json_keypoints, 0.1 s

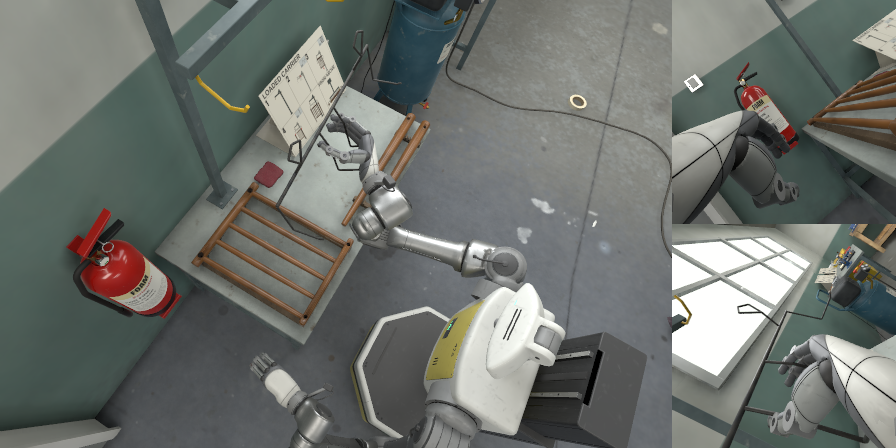R 654 -193 612, 98 17 14, 17 -98 -3, 50, tips 13 13 133, 26 85 134, 7 73 134, -11 79 130. L 534 299 103, 56 -10 -82, -81 14 -57, 46, tips 13 -20 134, 25 -82 135, 7 -82 135, -11 -82 131. Base. Camera 418 316 1373, 13 -38 -92, -86 -50 9
{"right": {"points": [536.4, -212.9, 596.0, 647.6, -158.6, 613.5, 659.5, -227.4, 611.4], "thumb": [12.5, 12.9, 132.8], "index": [25.8, 85.1, 133.9], "middle": [6.7, 72.8, 134.3], "ring": [-11.2, 79.1, 130.3]}, "left": {"points": [466.3, 310.9, 201.4, 507.3, 303.2, 84.2, 560.4, 293.9, 121.8], "thumb": [13.5, -19.7, 134.2], "index": [24.6, -81.7, 135.1], "middle": [6.5, -81.5, 134.9], "ring": [-11.2, -82.3, 131.3]}, "base": [0.0, 0.0, 0.000]}

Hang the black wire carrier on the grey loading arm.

{"right": {"points": [532.4, -171.0, 624.0, 644.6, -132.9, 654.9, 651.0, -181.1, 652.5], "thumb": [3.0, 52.9, 123.8], "index": [22.8, 60.2, 130.0], "middle": [6.6, 68.9, 133.6], "ring": [-10.7, 74.5, 129.7]}, "left": {"points": [465.9, 311.0, 201.7, 507.3, 303.2, 84.7, 560.0, 294.0, 122.1], "thumb": [13.4, -19.7, 134.2], "ring": [-11.2, -82.2, 131.2]}}
